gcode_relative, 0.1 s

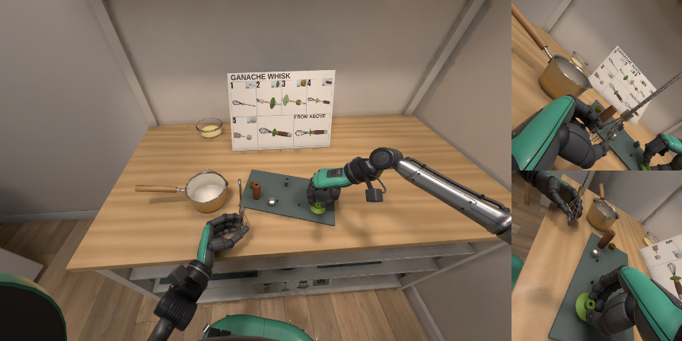R 471 -121 38, -6 1 -100, 24 97 0, 8, tips 16 31 124, 24 59 125, 6 49 124, -10 42 57, -22 41 51. L 358 96 57, 62 -78 -12, -79 -62 -1, 21, tips 16 -27 124, 21 -62 125, 4 -63 126, -12 -58 121, -28 -59 109. Base. Head 9 41. Camera 119 13 521, 69 11 -72, 15 -99 -1

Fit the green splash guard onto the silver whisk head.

T1 G91 G1 X-1.7 Y7.4 Z13.4 A0.0 B0.0 C0.0 S0.0
T2 G91 G1 X0.0 Y0.0 Z0.0 A0.0 B0.0 C0.0 S6.0
T2 M100 (index) 0.4 1.1 -0.6
